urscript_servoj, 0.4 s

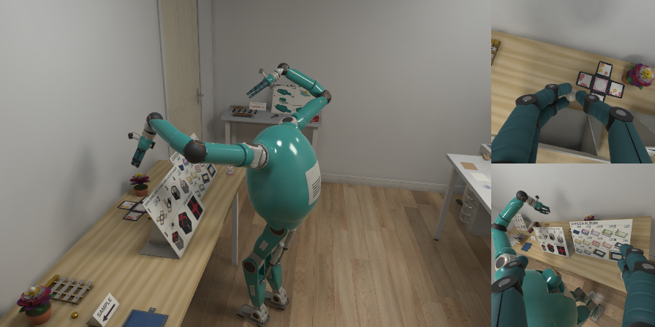R joints 94 131 -38 120 -13 65 -92, 266 -232 555, 43 75 -50, 66 -64 -39, 126, tips 0 -75 146, 12 74 147, -12 74 147. L joints 108 100 -81 98 -91 83 -39, 493 496 343, 39 21 -90, 48 -87 0, 6, tips 0 12 145, 12 -10 146, -12 -12 147. Torso joints 471. Base. Camera -712 1620 1068, 44 -80 -42, -87 -49 1
servoj([1.6319, 2.2929, -0.6669, 2.0972, -0.2339, 1.1389, -1.6069]) # right
rq_move(0) # right
set_thumb([0.000, -0.075, 0.146]) # right
set_index([0.012, 0.074, 0.147]) # right
set_middle([-0.012, 0.074, 0.147]) # right
servoj([1.8876, 1.7437, -1.4207, 1.7050, -1.5886, 1.4488, -0.6827]) # left
rq_move(243) # left
set_thumb([0.000, 0.012, 0.145]) # left
set_index([0.012, -0.010, 0.146]) # left
set_middle([-0.012, -0.012, 0.147]) # left
set_torso([0.471])
set_base([0.000, 0.000, 0.0000])

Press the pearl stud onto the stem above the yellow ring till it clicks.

servoj([1.6371, 2.2996, -0.6710, 2.0985, -0.2294, 1.1421, -1.6101]) # right
servoj([1.8897, 1.7470, -1.4192, 1.7127, -1.5888, 1.4513, -0.6798]) # left
rq_move(255) # left
set_thumb([0.000, 0.003, 0.142]) # left
set_index([0.012, -0.005, 0.144]) # left
set_middle([-0.012, -0.004, 0.144]) # left
set_base([0.059, -0.022, -0.1806])
